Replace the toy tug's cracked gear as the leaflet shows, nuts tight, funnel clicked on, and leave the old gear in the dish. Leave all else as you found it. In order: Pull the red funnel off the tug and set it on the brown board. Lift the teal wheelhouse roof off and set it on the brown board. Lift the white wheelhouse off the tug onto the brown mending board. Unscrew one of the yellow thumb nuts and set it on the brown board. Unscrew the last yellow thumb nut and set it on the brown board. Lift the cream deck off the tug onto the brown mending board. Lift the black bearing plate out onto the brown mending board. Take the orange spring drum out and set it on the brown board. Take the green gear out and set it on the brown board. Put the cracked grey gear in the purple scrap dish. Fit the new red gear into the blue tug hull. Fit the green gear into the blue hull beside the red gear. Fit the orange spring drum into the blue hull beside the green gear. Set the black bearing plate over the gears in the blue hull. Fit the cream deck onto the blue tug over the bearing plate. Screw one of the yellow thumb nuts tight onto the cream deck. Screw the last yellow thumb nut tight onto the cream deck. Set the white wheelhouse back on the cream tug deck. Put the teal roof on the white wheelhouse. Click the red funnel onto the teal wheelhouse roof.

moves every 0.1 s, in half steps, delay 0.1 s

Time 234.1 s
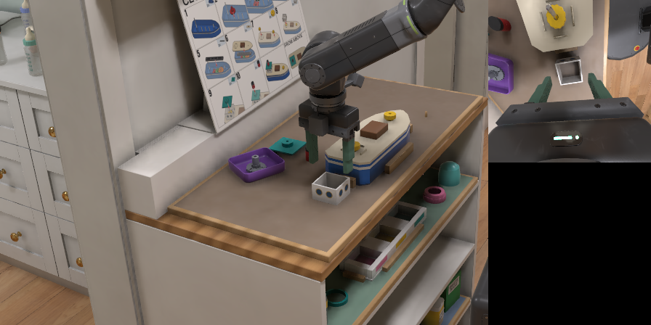C528 R528695607500600500581500441070e589578569

hold
hold
hold
hold
hold
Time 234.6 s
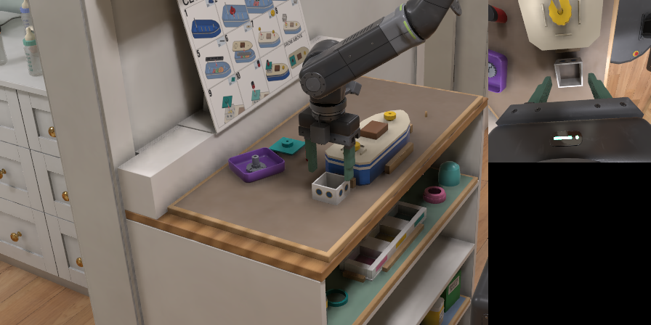C528 R528696607500600500582500443070e588579569

hold
R502500501
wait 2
R501498498
R501502498
R503510500
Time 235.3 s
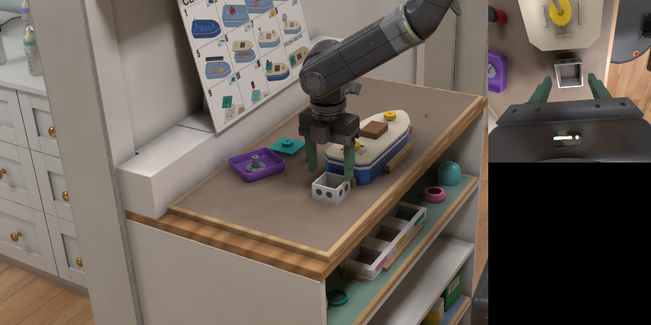C528 R528697607500600500582500443070e588579569

R503522500
R500530500
R500530500
R500522500
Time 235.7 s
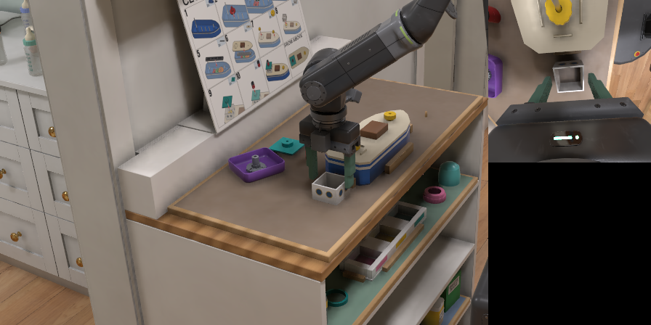C528 R528702608500600500582500443070e584580570

R503512500
hold
hold
R501498498500500500460
R501500498500500500460
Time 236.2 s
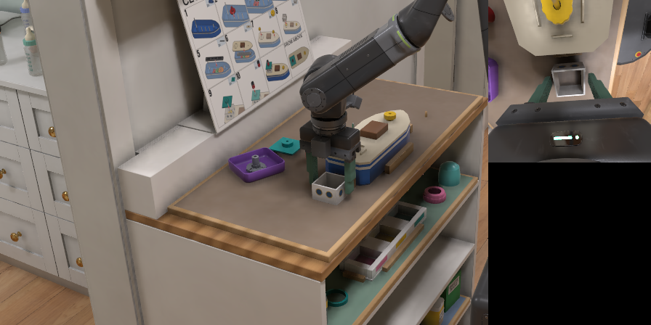C528 R528704608500600500582500443070e583581571

R500500500500498500460
R500500500500500500460
R501498498500500500490
R501498498500500500490
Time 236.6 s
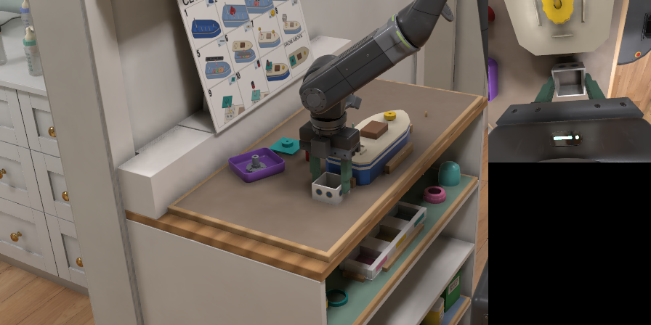C528 R528704608500600500582500443055e583581571

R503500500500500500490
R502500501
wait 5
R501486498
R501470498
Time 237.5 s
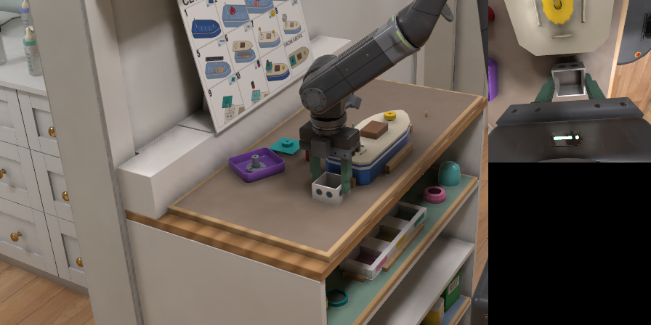C528 R528704608501600500582499443055e584580571

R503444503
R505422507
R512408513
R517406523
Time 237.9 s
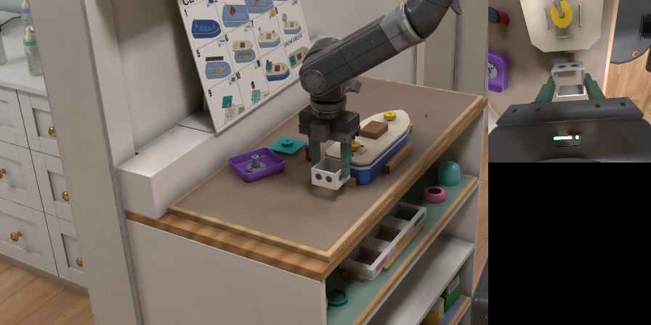C528 R529691609500600500582500443055e593577568

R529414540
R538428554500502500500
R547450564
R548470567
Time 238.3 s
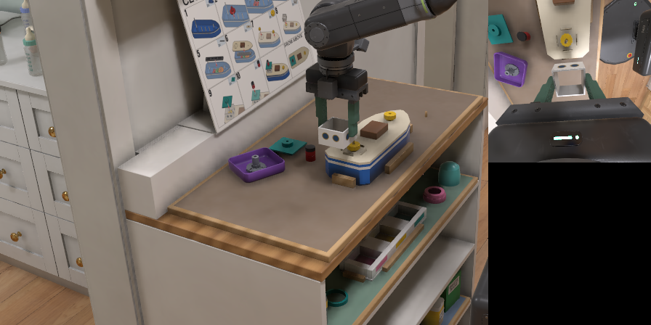C528 R535674618500600500582500442055e602575567

R538492554
R524512534
R511532515
R505544504
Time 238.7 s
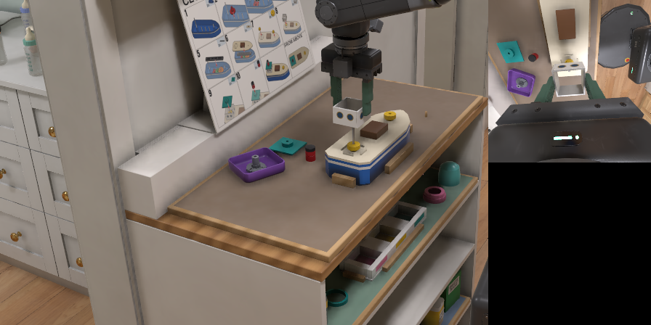C528 R542674628500600500582500442055e601575570

R501550498
R501548498
R500540500
R501530498
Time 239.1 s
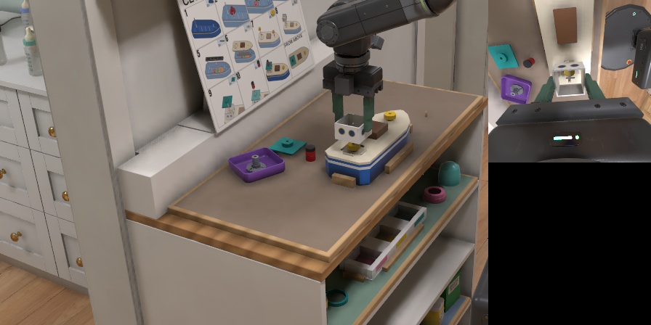C528 R542684628500600500582500442055e597577573

R501516498
hold
hold
hold
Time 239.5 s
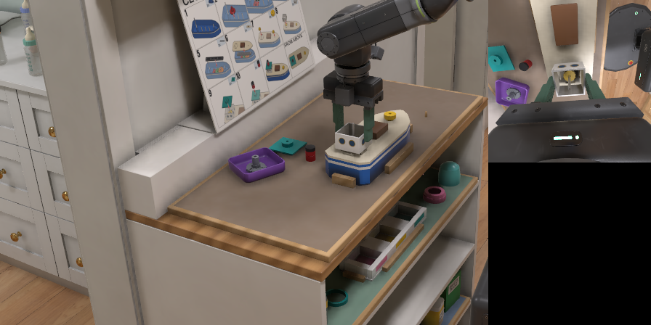C528 R542687628500600500582500442055e596577573

R501502498
R501506498500502500500
R500508500
R500508500
R501508498
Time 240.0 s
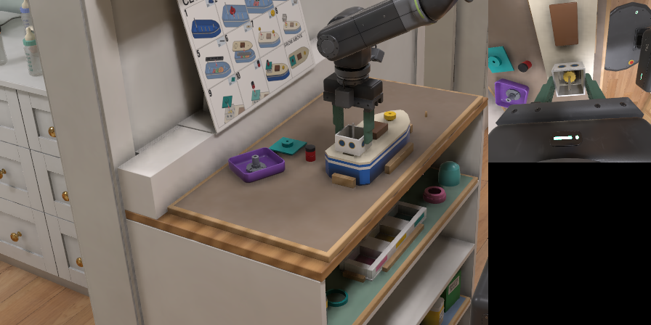C528 R542689628500600500581500442055e595577574

R501506498
R501504498
hold
hold
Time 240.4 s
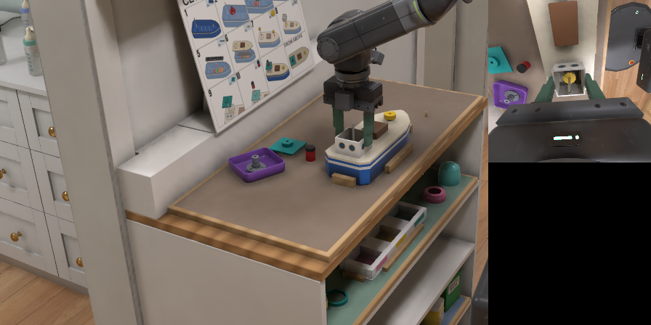C528 R542690628500600500581500442055e595577574

R501500498500500500515
hold
hold
hold
hold
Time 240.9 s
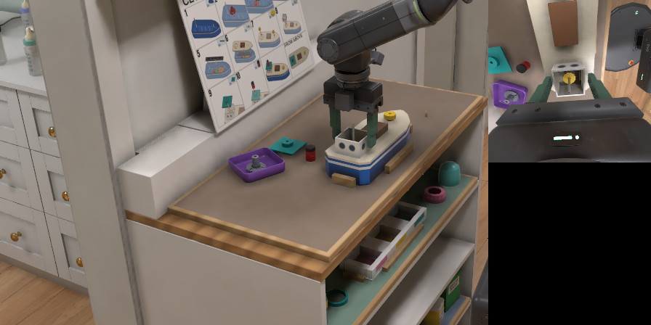C528 R542690628501600500581500442070e595578574

hold
R500486500
R500470500
R501450498
R500438500500500500470
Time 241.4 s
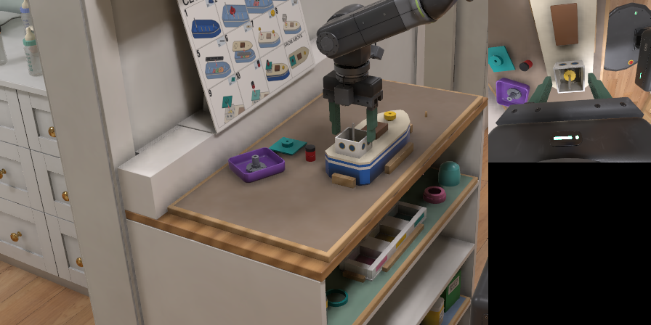C528 R542684628500600500581500442070e598577573

R495446506
R486466517
R466488537
R446502557
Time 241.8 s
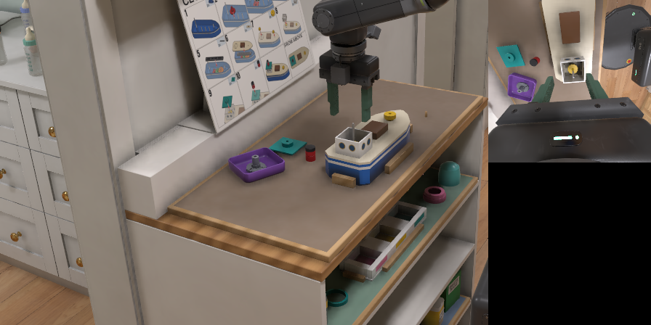C528 R538676632500600500581500441041e597577573

R434514567
R430518572502498501500
R430524572
R433530572
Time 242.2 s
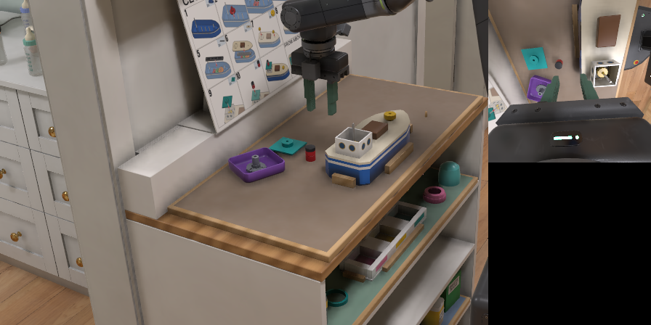C528 R524680647500600500582500442040e582584585

R436540569
R442552561502498501500
R455566546
R470570532
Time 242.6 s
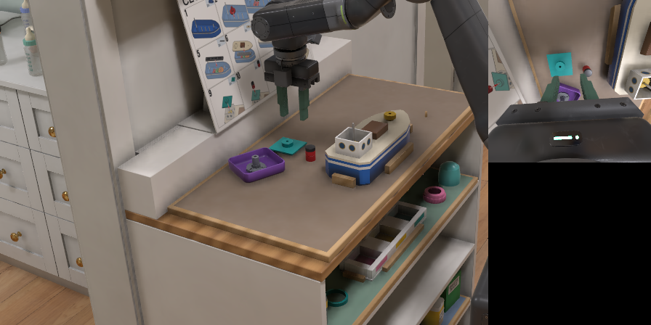C528 R511691660501600500582500443040e568595597

R484558515
R495538503
R501516498
hold
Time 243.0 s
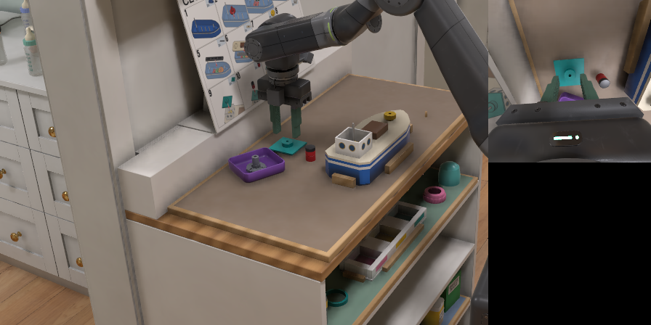C528 R509700663500600500582500443040e564600600

hold
hold
R501512498
R501524498
R501528498497498500500
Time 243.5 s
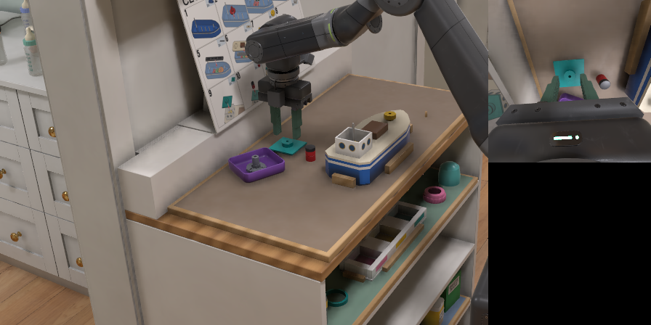C528 R509702663500600500582500443040e563601601

R501520498
R501510498500500500500
hold
hold
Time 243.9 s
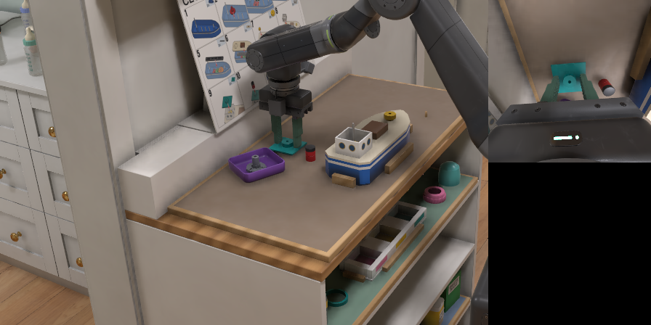C528 R509706663500600500582500443040e562602602

R501500498500500500460
hold
hold
hold
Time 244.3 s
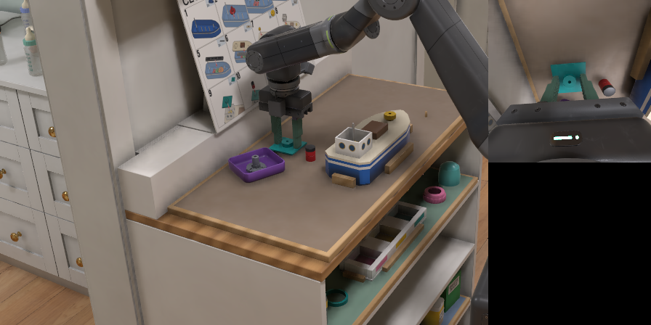C528 R509706663500600500582500443032e562602602

hold
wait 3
R501484498
R503468497
R508442491
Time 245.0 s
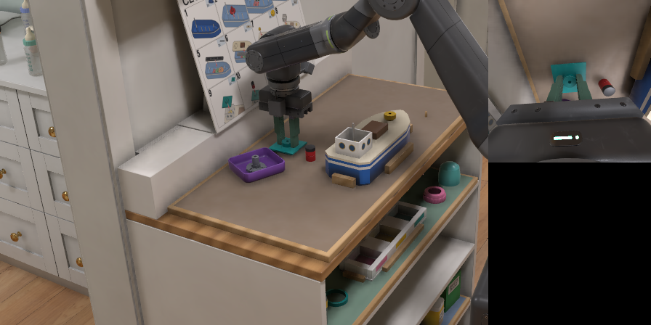C528 R509704663500600499582500443025e563601601

R514422483
R529414469
R542420454500502500500
R555432442
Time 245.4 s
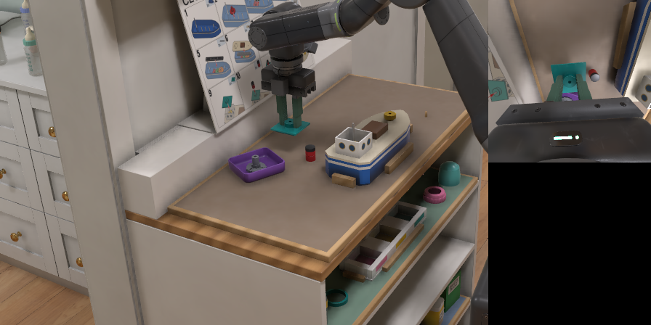C528 R513689658500600500582500443025e572591594

R562446434
R566458430
R568466427
R569470425
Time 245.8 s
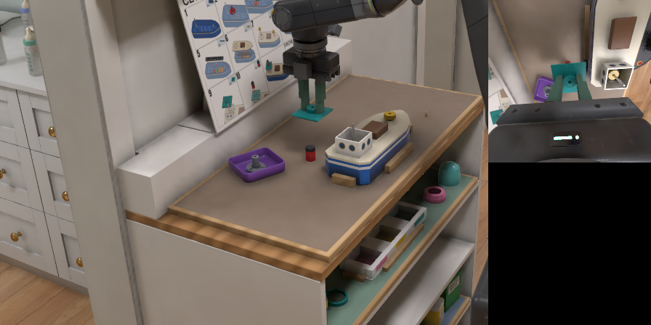C528 R527678644500600500582500443025e587581581

R567474428498502499500
R558482439
R546492453
R526502472500500500500
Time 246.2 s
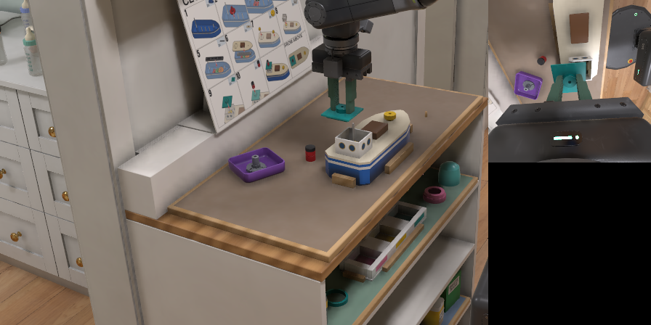C528 R540674631500600500581500442025e601576571

R510510488
R503510497
hold
hold
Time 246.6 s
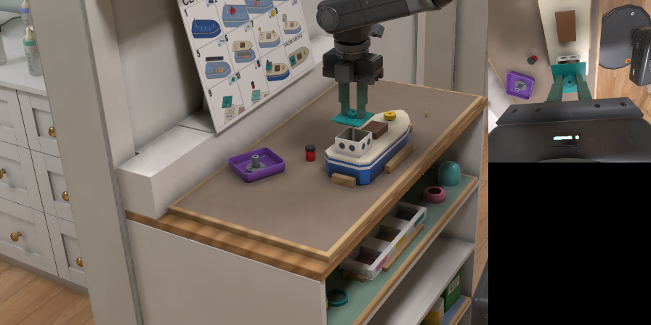C528 R542675628500600500581500442025e601575570

hold
R500502500
R502506501
R502510501
R501510498
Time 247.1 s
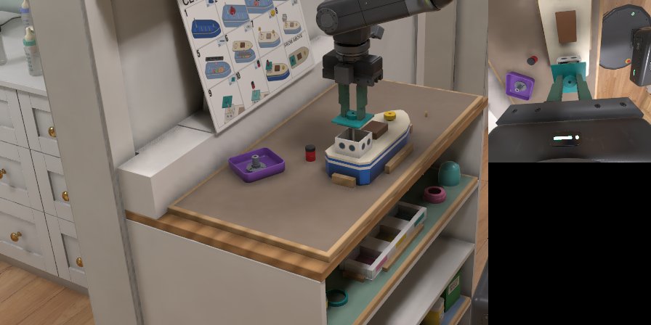C528 R542676628500600500581500442025e601576571

R501506498
hold
hold
hold
R501510498
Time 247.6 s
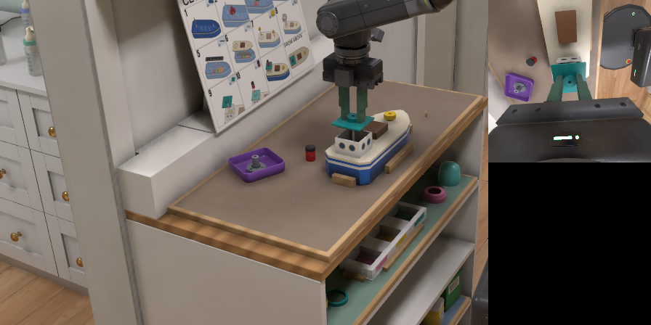C528 R542677628500600500581500442025e600576571

R501520498
R501522498
R500520500
R501516498
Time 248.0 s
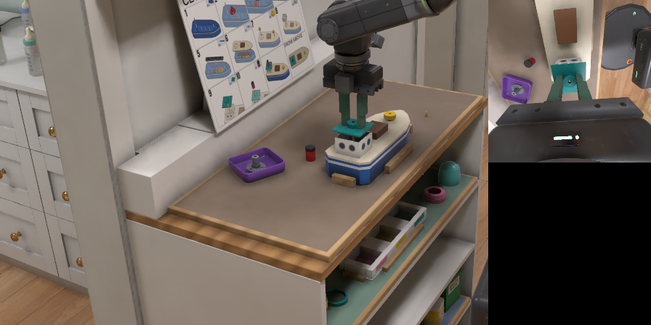C528 R542682628500600500581500442025e599576572

R501512498
R501510498
R500508500
hold
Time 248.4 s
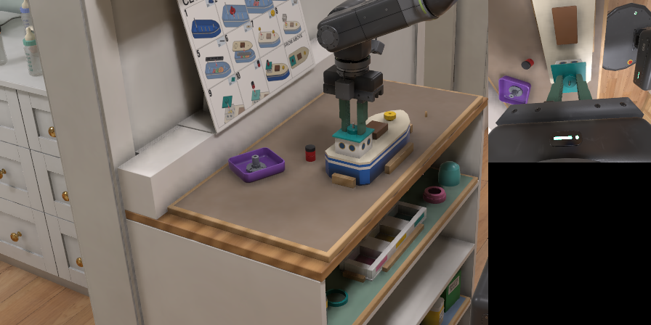C528 R542685628500600500581500442025e597577573

hold
R501500498500500500515
hold
hold
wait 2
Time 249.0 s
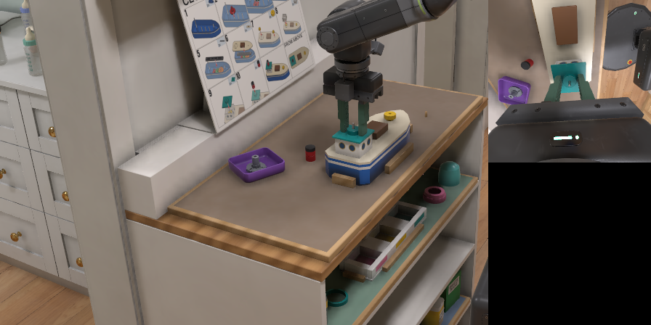C528 R542685628500600500581500442040e597577573

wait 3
R500486500
R500474500500500500496
R500460500
R497458503
